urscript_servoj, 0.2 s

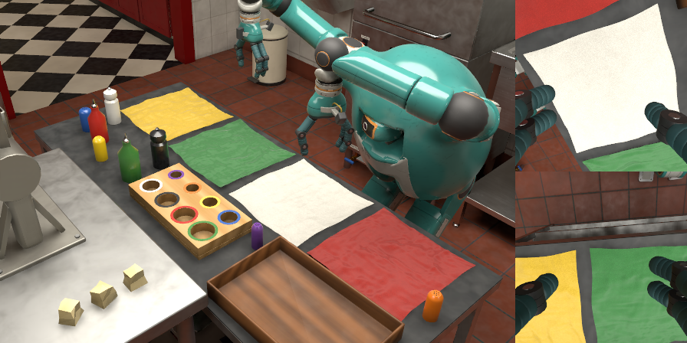R joints -54 95 114 120 -60 110 125, 293 -414 194, 0 0 -100, 0 100 0, 76, tips 0 -45 146, 12 48 147, -12 48 147. L joints 141 57 -77 101 -62 98 56, 443 63 200, 1 0 -100, 93 -38 1, 75, tips 0 46 146, 12 -46 147, -12 -46 147. Torso joints 362. Base. Camera 1254 831 902, -51 -64 -57, -78 62 0
servoj([-0.9457, 1.6557, 1.9881, 2.0958, -1.0512, 1.9238, 2.1857]) # right
rq_move(101) # right
set_thumb([0.000, -0.045, 0.146]) # right
set_index([0.012, 0.048, 0.147]) # right
set_middle([-0.012, 0.048, 0.147]) # right
servoj([2.4606, 0.9899, -1.3380, 1.7683, -1.0767, 1.7076, 0.9786]) # left
rq_move(103) # left
set_thumb([0.000, 0.046, 0.146]) # left
set_index([0.012, -0.046, 0.147]) # left
set_middle([-0.012, -0.046, 0.147]) # left
set_torso([0.362])
set_base([0.000, 0.000, 0.0000])

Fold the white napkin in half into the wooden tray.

servoj([-0.9434, 1.6583, 1.9923, 2.0914, -1.0490, 1.9300, 2.1874]) # right
rq_move(115) # right
set_thumb([0.000, -0.042, 0.146]) # right
set_index([0.012, 0.043, 0.147]) # right
set_middle([-0.012, 0.043, 0.147]) # right
servoj([2.4677, 1.0249, -1.3498, 1.7819, -1.0688, 1.7089, 1.0790]) # left
rq_move(116) # left
set_thumb([0.000, 0.042, 0.146]) # left
set_index([0.012, -0.041, 0.147]) # left
set_middle([-0.012, -0.041, 0.147]) # left
